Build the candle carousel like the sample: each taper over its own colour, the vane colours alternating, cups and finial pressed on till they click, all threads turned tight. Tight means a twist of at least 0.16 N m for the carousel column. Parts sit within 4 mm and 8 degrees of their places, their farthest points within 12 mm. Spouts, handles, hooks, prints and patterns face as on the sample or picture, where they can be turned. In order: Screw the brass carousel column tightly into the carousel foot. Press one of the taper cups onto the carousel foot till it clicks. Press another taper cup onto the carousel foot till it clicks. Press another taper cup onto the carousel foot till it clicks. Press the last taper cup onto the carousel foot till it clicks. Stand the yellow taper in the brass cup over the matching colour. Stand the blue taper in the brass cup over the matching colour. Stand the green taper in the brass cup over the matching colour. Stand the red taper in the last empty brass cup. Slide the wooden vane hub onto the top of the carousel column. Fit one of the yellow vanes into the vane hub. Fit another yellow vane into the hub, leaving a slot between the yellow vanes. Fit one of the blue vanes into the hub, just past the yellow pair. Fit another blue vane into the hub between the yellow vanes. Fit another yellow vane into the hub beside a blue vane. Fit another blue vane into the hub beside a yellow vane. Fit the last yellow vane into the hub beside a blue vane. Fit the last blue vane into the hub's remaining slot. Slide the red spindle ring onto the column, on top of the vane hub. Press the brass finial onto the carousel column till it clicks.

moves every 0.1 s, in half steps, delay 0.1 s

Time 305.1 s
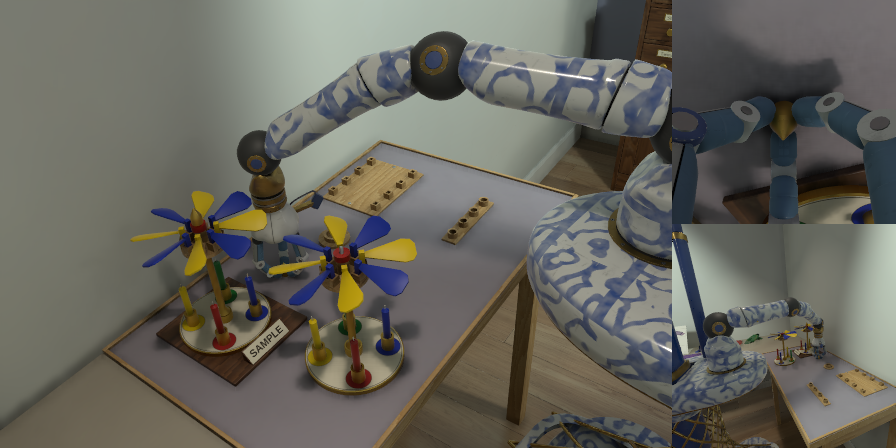C536 R456687475501600500503500400012t500485645i513507645m488507645e529590465

R530430508
R545408508
R553392504500502500500e557398526
R557384495e562398515
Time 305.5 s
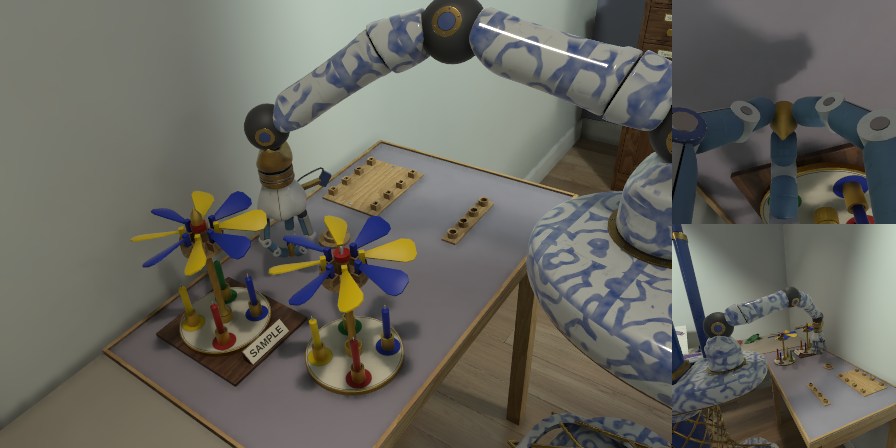C536 R462673477500600500503500400012t500485645i513507645m488507645e535575469

R555382479
R549384463498502499500
R541390443
R536398425
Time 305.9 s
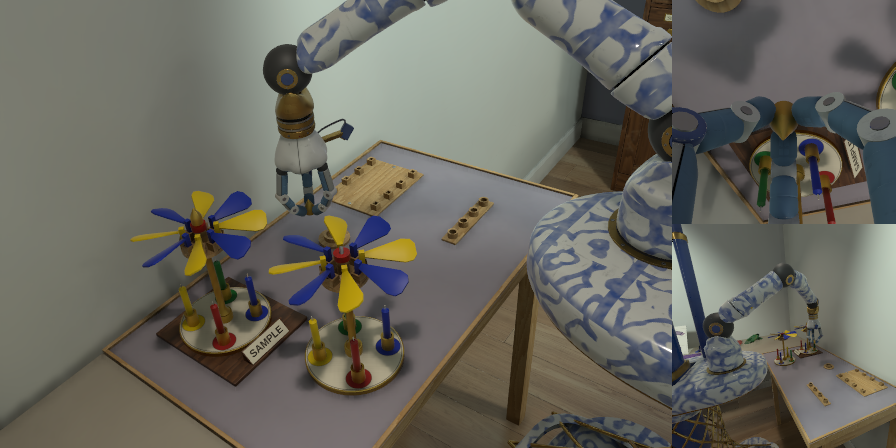C536 R473649473499600501501501400012t500485645i513507645m488507645e548553469

R528412408499502497500
R522426395
R518444382498502499500
R517458377
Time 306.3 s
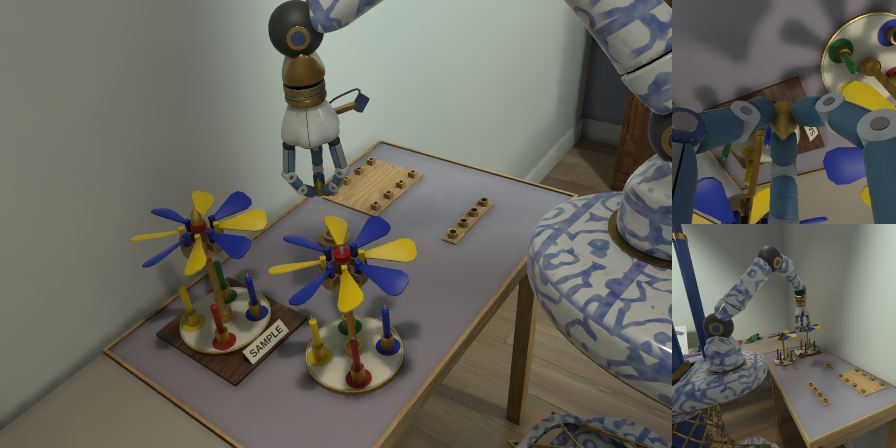C536 R480629454500600501500501400012t500485645i513507645m488507645e556538459

R521476379
R524490389
R526500418
R522504450
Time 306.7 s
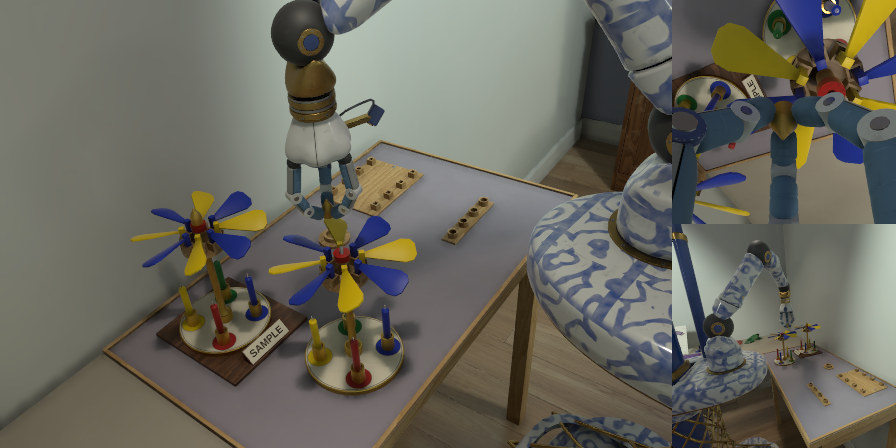C536 R484624428500600500499500400012t500485645i513507645m488507645e558532448

R512504479
hold
hold
R502518501
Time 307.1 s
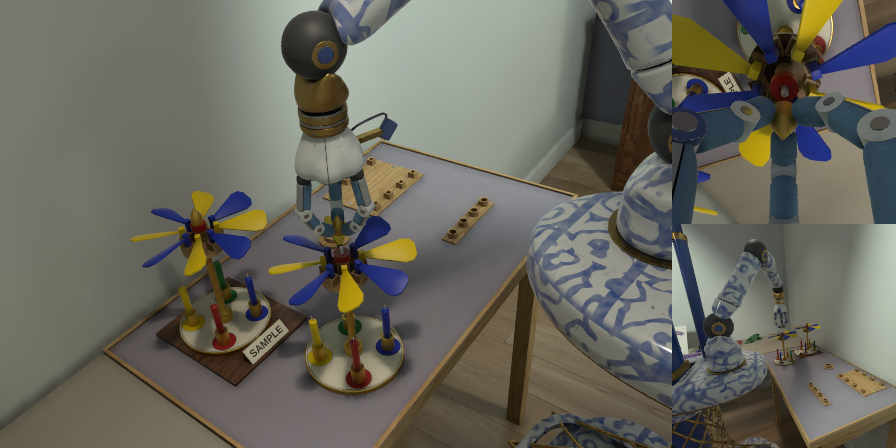C536 R487624421500600500499500400012t500485645i513507645m488507645e559531446

R503536499
R500534500
R500520500
R500514500
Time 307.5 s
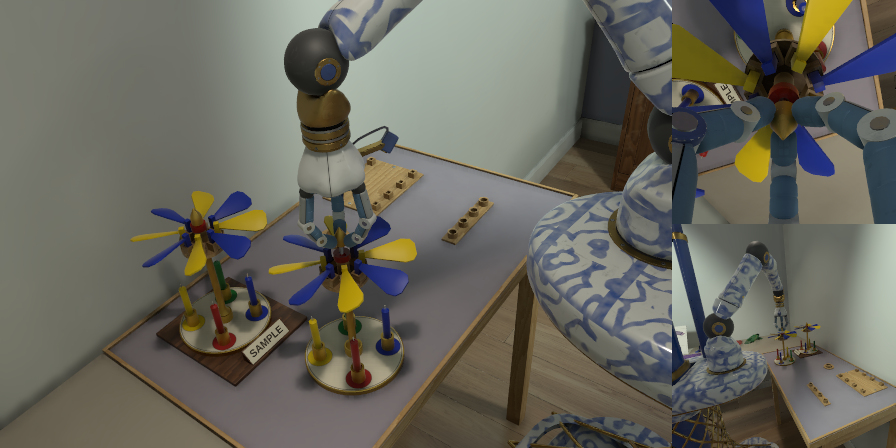C536 R487630422500600500499500400012t500485645i513507645m488507645e557532447

R502512501t500507497i491495495m509495495
Rt500502499i497498499m503498499
R500502500t500499500i501500500m499500500
R500500500t500499500i501500500m499501500
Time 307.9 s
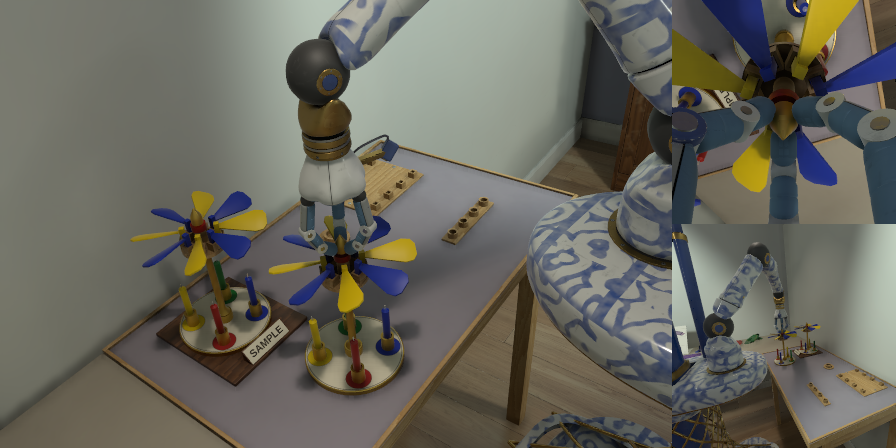C536 R488633421500600500499500400013t500485645i513508645m488507645e556533447

Rt500498500i502501500m499501500
Rt500498500m498501500
Ri502501500
Ri501500500
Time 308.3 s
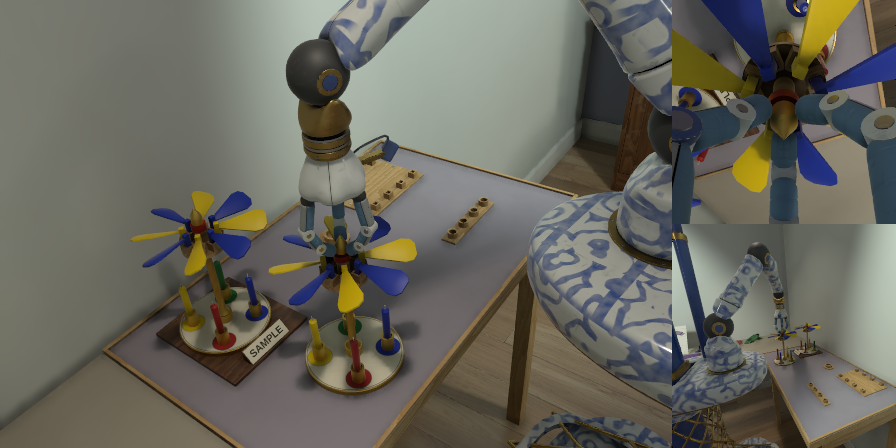C536 R487633421500600500499500400018t500482645i515508645m486508645e556533447

Rt500498500i502501500m498502500
Rt500498501i502501501m497502501
Rt500497501i502502501m497502501
Ri502502501
Rm498501501
R500498500
R500488500
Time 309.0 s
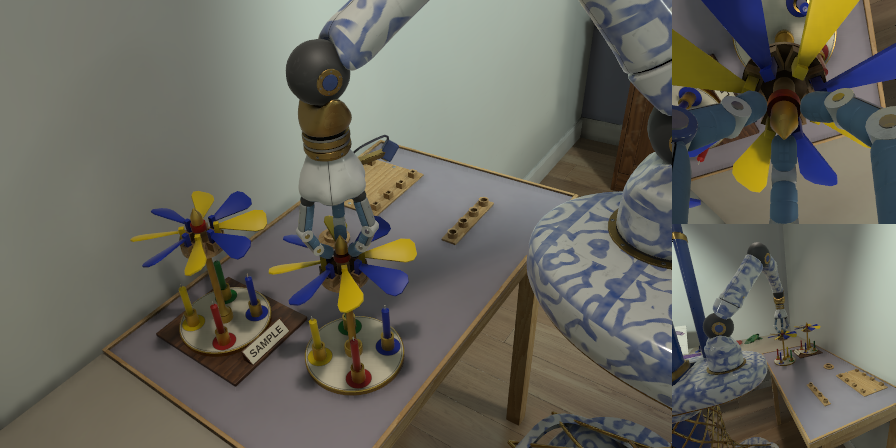C536 R487633421500600500499500400026t500479646i518511646m482510646e556533447

R500478500t500503500i498499500m502499500
R500478500t500505500i497498500m504498500
R500482500
R500490500t500503499i497498499m504497498
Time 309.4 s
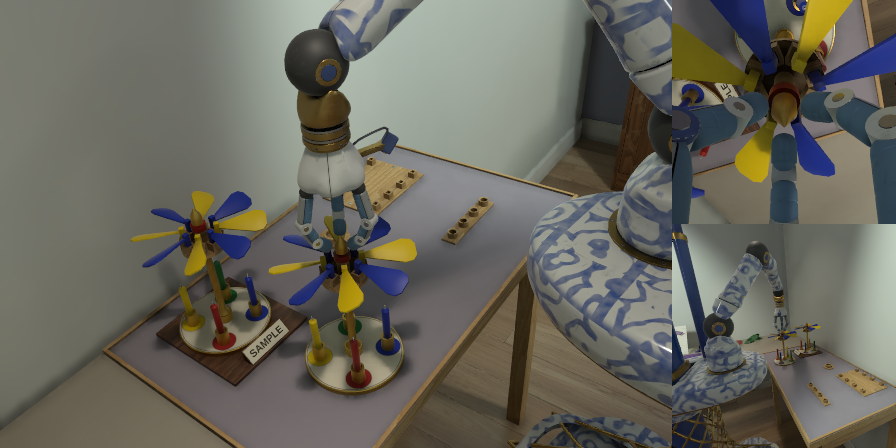C536 R487629422500600500499500400023t500481647i517510646m483510647e557532446

R500496500t500511494i485491492m515491491
Rt500502499i498498499m503498499
Rt500508497i491494495m510495495
Rt500495504i506503505m494504505
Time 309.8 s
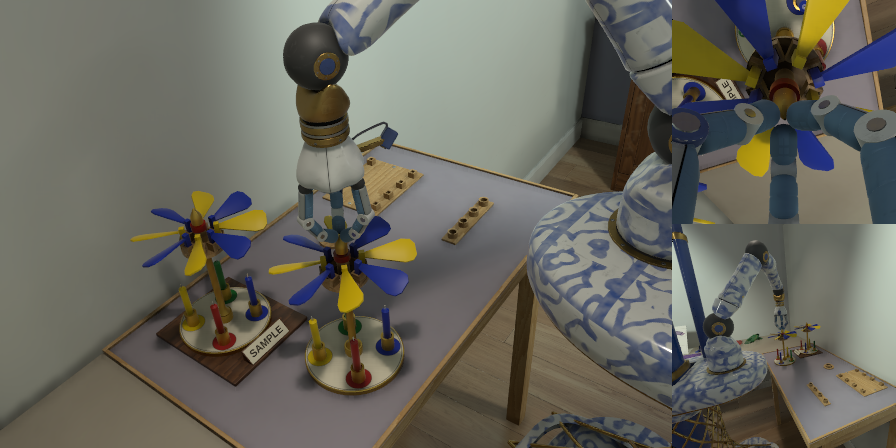C536 R487628422500600500499500400003t500489643i508505642m493504642e558532446

Rt500499503i502501504m498501504
Rt500498503i502502504
Rt500511495i487493493m512493493
Rt500501500i499500500m501500500
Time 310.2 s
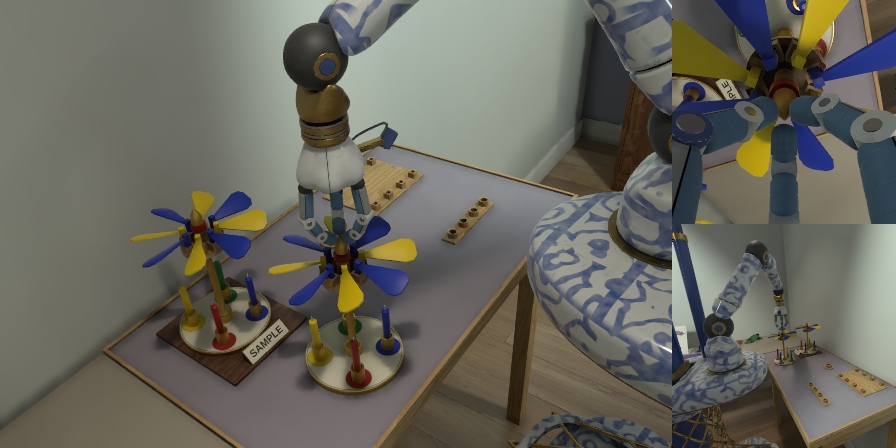C536 R487628422500600500499500400010t500487647i512506647m489506647e557532446

R500502500m498501501
R500510500i505503503m494503503
R500518500
R500520500m499501500
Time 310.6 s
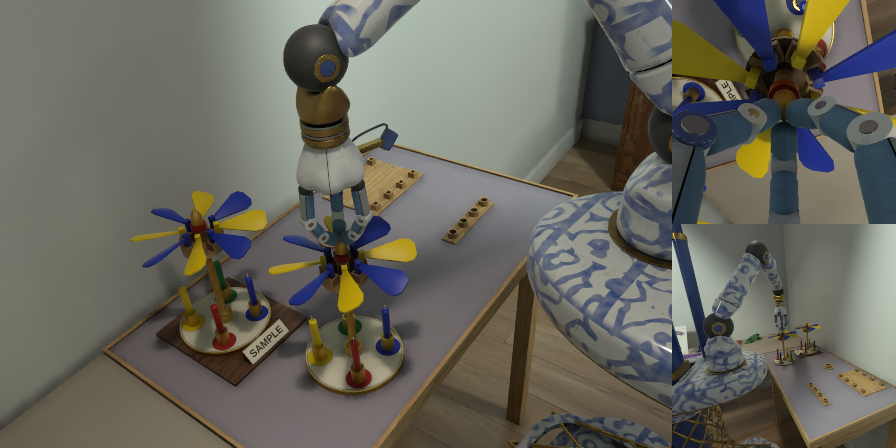C536 R487629421500600500499500400006t500489646i510506646m491505646e557532446

R502522501
R502526501t500501500i499499500m501500500
R499526502i498498499
R500518500t500506497i493496496m507497497
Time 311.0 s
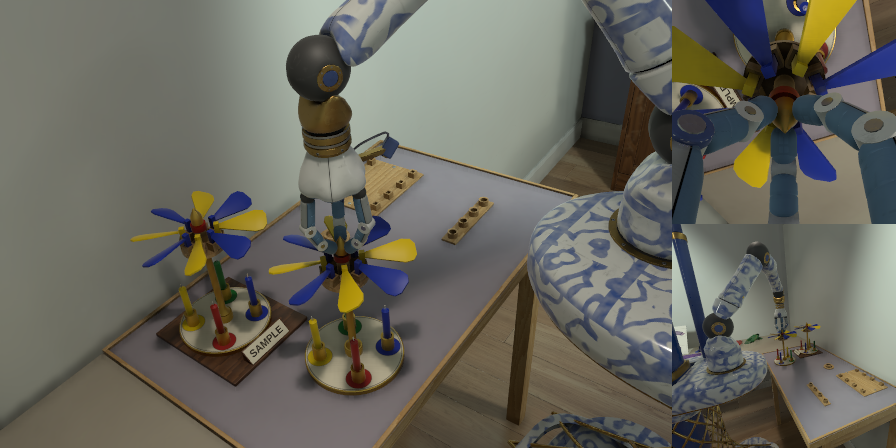C536 R488632422500600500499500400014t500485648i513508648m487507647e556533447

Rt500509496i488493494m511493494
Ri488493494
Rt500510495i488493493m512493493
R499506502t500511495i487492493m513492493
R499512502t500512494i486492492m514492492
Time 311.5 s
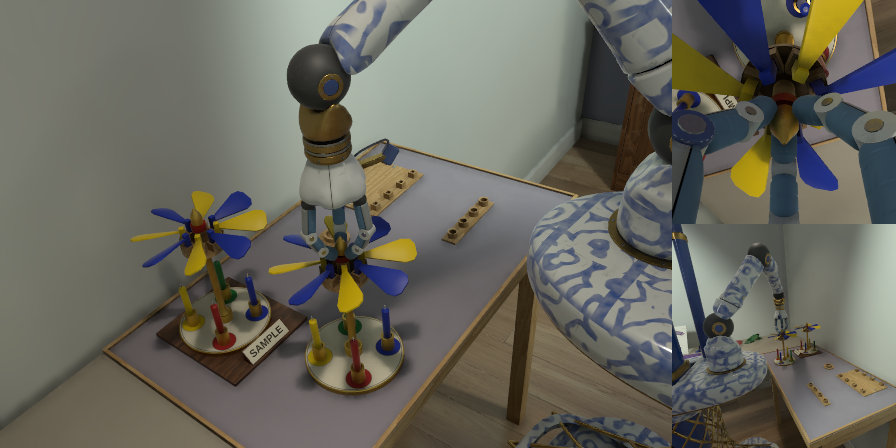C536 R487634421500600500500500400012t500486647i512508647m488507647e555534447

R500512500i485491492m514491492
Rt500513493i485491491m514492491
Rt500514493i484491491m515491491
Ri483490490m516491490
Rt500515492i482489489m517490489
R499510502t500516491i481489488m518489488
R499506502t500517491i480488487m519489487
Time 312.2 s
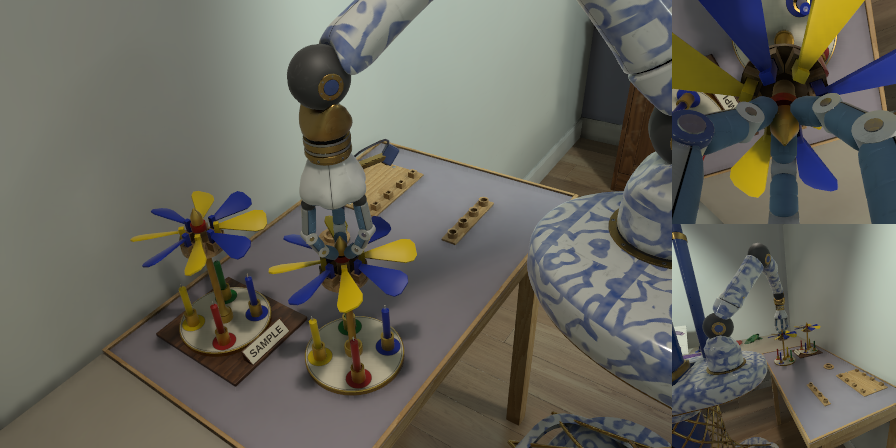C536 R487634421500600499500499400010t500487647i512507646m489506646e555534447

R500504500t500514492i482490489m517490489
R500502500t500505496i491495495m508496495
Rt500495499i503501499m497502499
Rt500492500i507504500m492504500
Rt500492501i508505501m491505501
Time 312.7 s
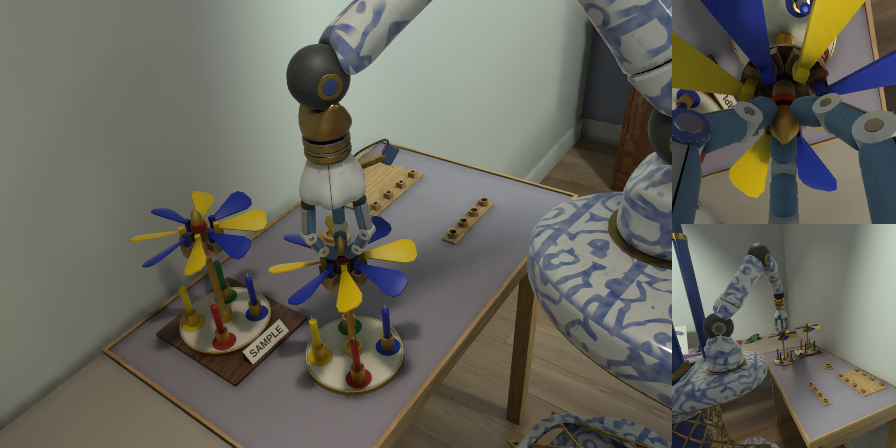C536 R487634421500600499499499400011t500485646i512507646m489506646e555534447

Rt500494501i507504501m492504501
Rt500498501i503502501m497502501
Ri500500501m500500501
R500496500i499499500m501500500
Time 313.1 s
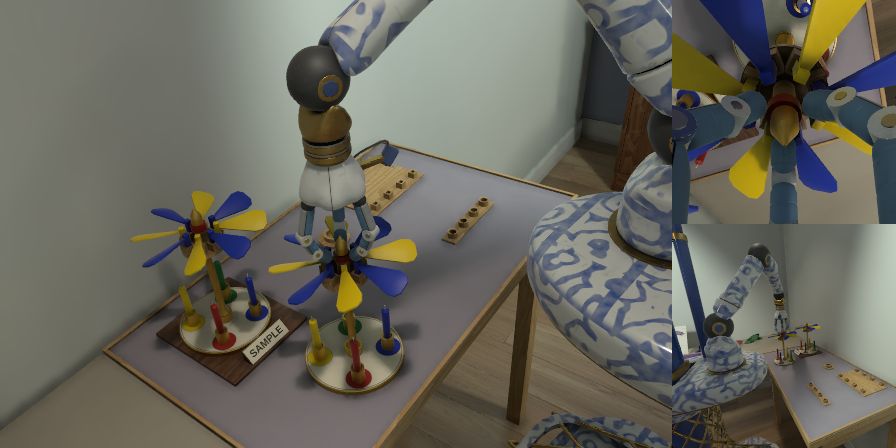C536 R487634421500600500499500400029t500478646i520511647m480511646e555534447

R500490500
R502490501m501500500
R502498501
R500504500
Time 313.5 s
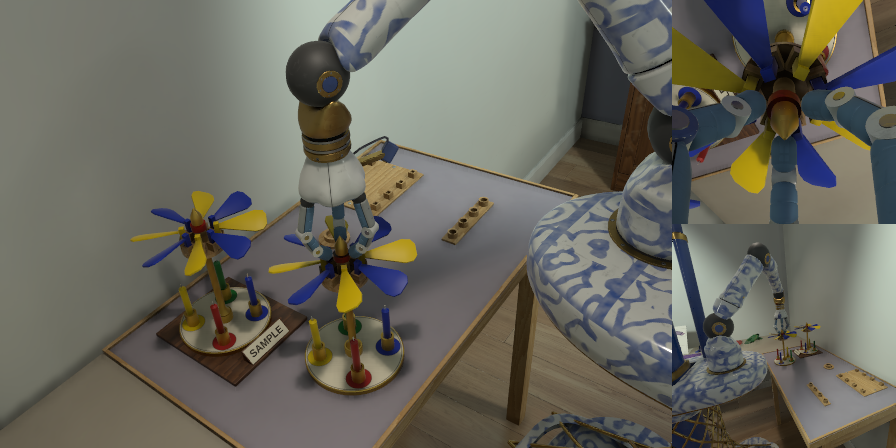C536 R487633422500600500499500400028t500478647i519511647m481511647e556533447

hold
hold
Rt500504500i497499500m503498500
Rt500506500i495498500m505497500
Rt500506500
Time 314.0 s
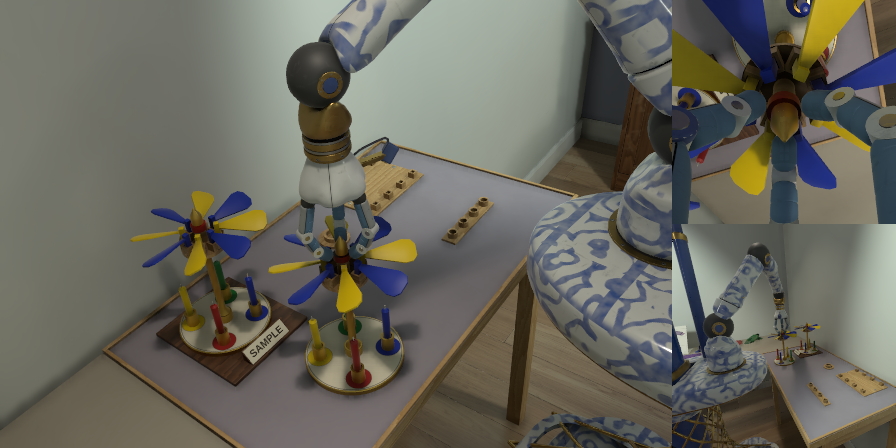C536 R487633421500600500499500400027t500479647i518510647m482511647e555533447

Rt500503499m502499499
Rt500508496i490494495m510494495
Rt500502500i498498500m502499500
Rt500505498i494496497m506496497
Rt500512495i486492492m514492492
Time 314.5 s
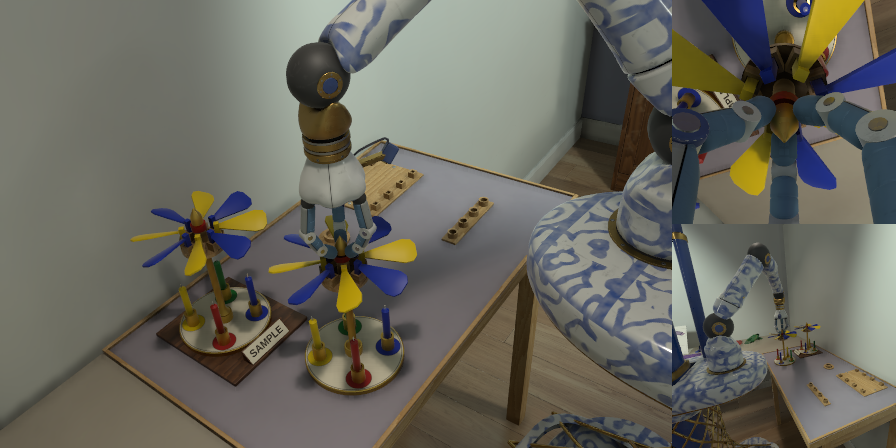C536 R487633421500600500499500400014t500485647i513508647m487508646e555533447

Rt500517490i479488486m520488486
Rt500514493i483490490m516490490
Rt500512494i486491491m514491492
Rt500511495i487491492m513492493
hold
Rt500510495i488492493m512492493
R500496500i489492493m511493493
R500494500t500509495i490493494m510493494
hold
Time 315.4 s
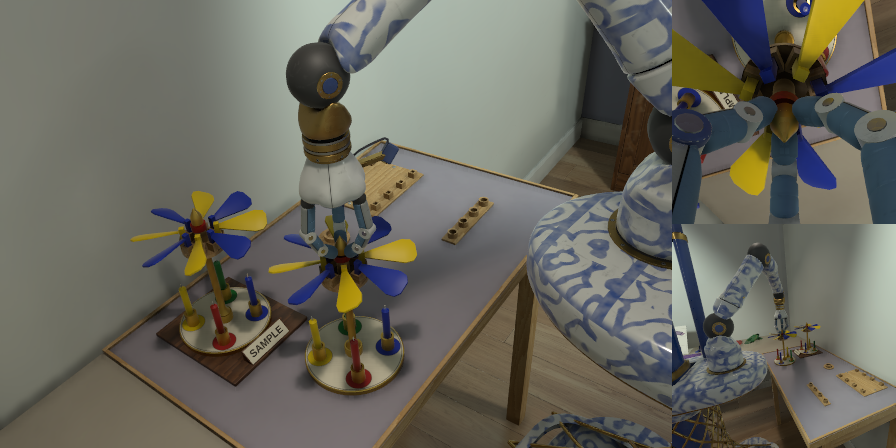C536 R487633421500600500499500400012t500486646i513508646m488507646e555533447

Rt500508496m509494495
Rt500509495m510494494
Rt500510495i488492493m511493493
Rt500508496i491494495m509495495
R502496501t500503499i497498499m503498499
R502498501t500499500i501500500m499500500
Rt500498500i501501500m499501500
Rt500498500i502501500m498501500
Rt500498500
R500500500t500495500i505502500m495503500
Rt500494500i505503500m495503500
Rm495503500
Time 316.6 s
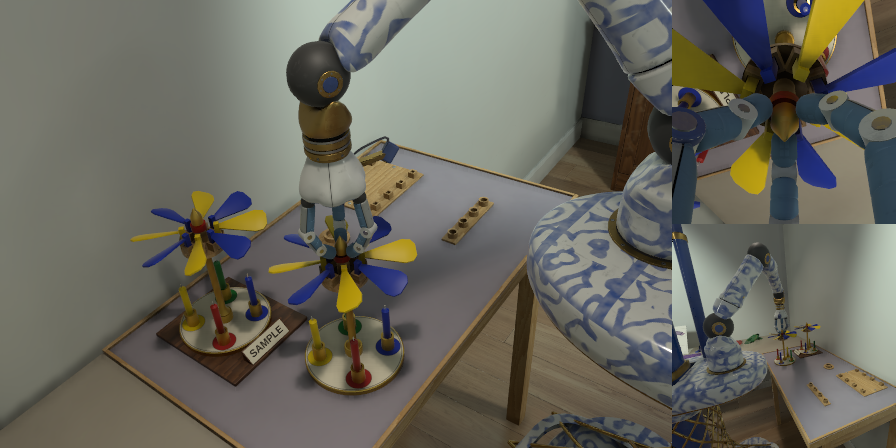C536 R487633422500600500499500400020t500482647i516509647m485509646e555533447

Rt500497500
R500496500
R500482500i501500500
R502466501
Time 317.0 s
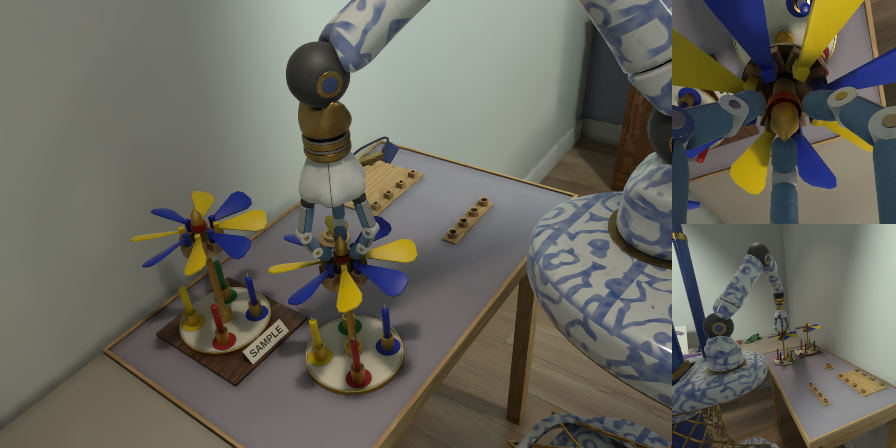C536 R487633421500600500499500400030t500477647i520512647m480512646e555533447

R511462505
R527460511t500497500i503501500m497501500
R550444519t500492500i507504500m492504500
R573426527t500487500i512507500m488507500
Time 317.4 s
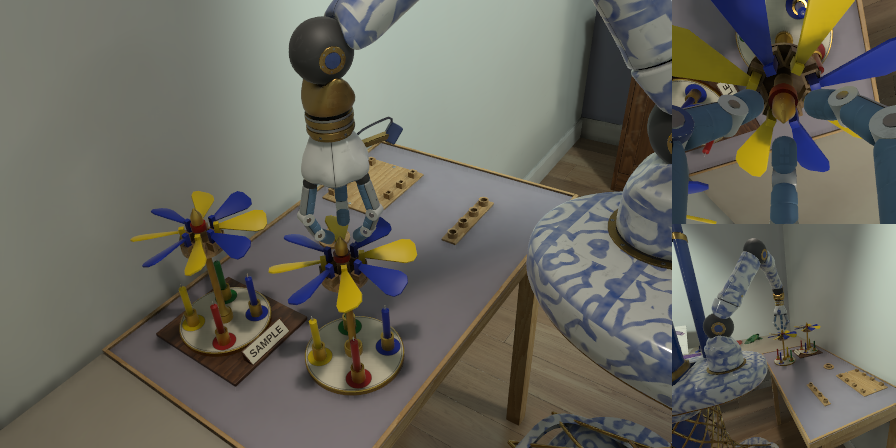C536 R490625423500600500499500400031t500476647i521512647m480512646e561529446

R587414532t500483500i515509500m485509500
R585414531
R564434523
R540460515
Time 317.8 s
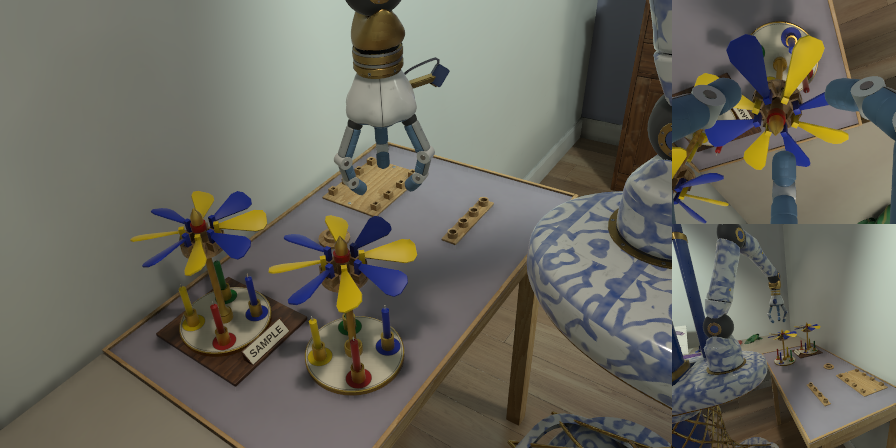C536 R507608429499600500499500400064t500459647i534520647m466520647e584518436

R519482508
R508494503
R502498501
hold
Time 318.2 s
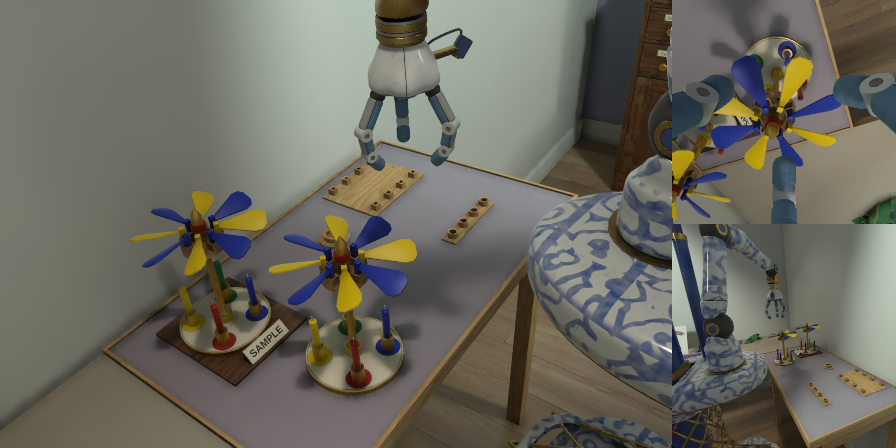C536 R512603431499600500500500400070t500457647i537521647m463522646e591516429

hold
hold
hold
hold
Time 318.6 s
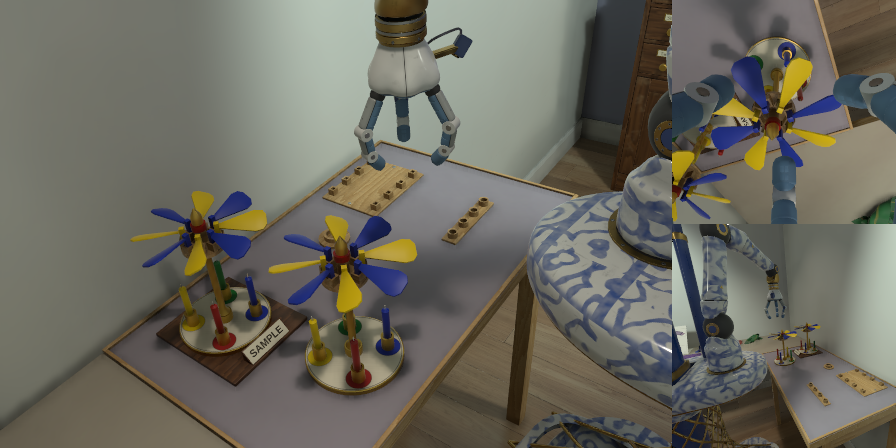C536 R512603431500600500500500400070t500457647i537521647m463522646e590516430

hold
hold
hold
hold
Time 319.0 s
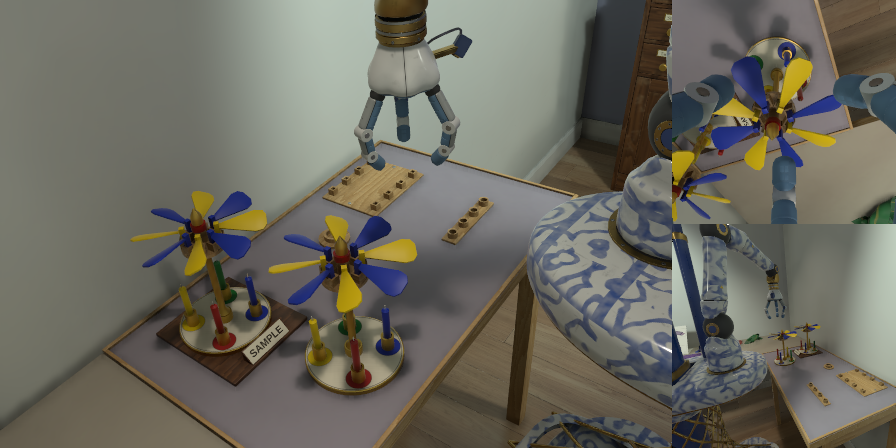C536 R512603431500600500500500400070t500457647i537521647m463522646e590516430

done
